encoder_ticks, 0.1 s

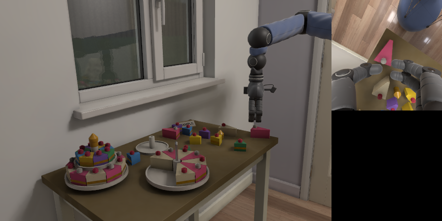R joints 127 74 -130 137 -80 4 62, 486 -428 77, 0 2 -100, 3 100 2, 19, tips 0 -22 158, 15 20 160, -15 20 160. Torso joints 592. Base. Camera 595 790 441, 23 -94 -25, -97 -23 -4
3494,2889,569,3608,1143,2089,2753,19,0,-22,158,15,20,160,-15,20,160,592,0,0,2048

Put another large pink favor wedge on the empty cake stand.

3498,2905,554,3604,1139,2079,2728,19,0,-22,158,15,20,160,-15,19,160,592,0,0,2048
